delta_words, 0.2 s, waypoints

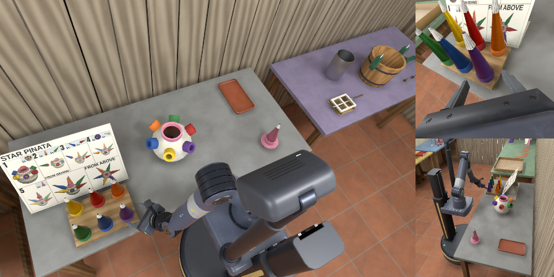R -150 1160 308, -69 66 31, 40 0 91, 76. Base. Camera 1275, 10 86 51, 99 -12 0

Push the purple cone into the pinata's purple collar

R left 11 down 11 away 5 tipnear 1 B500500500
